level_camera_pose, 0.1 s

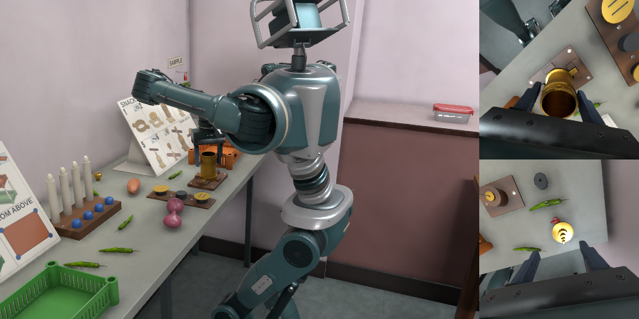R 143 538 1969, -1 100 0, 39 0 92, 76. L -93 566 1431, 1 100 1, -95 1 -32, 68. Base. Camera 642, 1 36 93, 100 -3 0
R536634742499600500539500592076 L477642608501600501405501468068 B500500500

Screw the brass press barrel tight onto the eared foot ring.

L477641608501600500410501455049
